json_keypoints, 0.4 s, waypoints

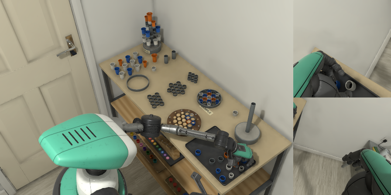R 454 -229 262, 0 0 -100, 100 0 0, 96, tips 15 -12 123, 21 106 124, 4 106 125, -13 107 122, -28 104 102. L 681 68 46, 3 -1 -100, -99 16 -3, 21, tips 15 -22 124, 15 -72 126, 6 -43 74, -10 -40 66, -21 -39 60. Base. Camera 154 -680 1395, 11 69 -71, 97 -23 -8
{"right": {"points": [454.4, -228.8, 382.1, 396.3, -228.8, 262.1, 512.3, -228.8, 262.0], "thumb": [14.9, -12.0, 123.1], "index": [21.1, 105.6, 124.2], "middle": [3.9, 106.3, 125.3], "ring": [-12.5, 106.7, 121.6], "little": [-28.2, 104.3, 102.2]}, "left": {"points": [677.1, 69.1, 166.0, 660.5, 71.6, 45.5, 701.0, 64.9, 46.7], "thumb": [14.9, -21.7, 124.3], "index": [15.4, -72.5, 125.6], "middle": [6.1, -43.1, 73.8], "ring": [-9.6, -40.0, 65.9], "little": [-21.5, -38.9, 59.6]}, "base": [0.0, 0.0, 0.000]}

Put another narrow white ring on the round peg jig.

{"right": {"points": [454.4, -228.8, 382.0, 396.4, -228.8, 262.0, 512.4, -228.9, 262.0]}, "left": {"points": [675.9, 69.6, 147.5, 663.9, 71.2, 27.1, 695.2, 66.1, 28.1], "thumb": [14.9, -28.0, 124.3], "index": [15.4, -63.5, 125.7], "middle": [5.9, -43.3, 73.3], "ring": [-9.7, -40.0, 65.5], "little": [-20.6, -38.9, 59.5]}, "base": [0.0, -0.1, 0.000]}
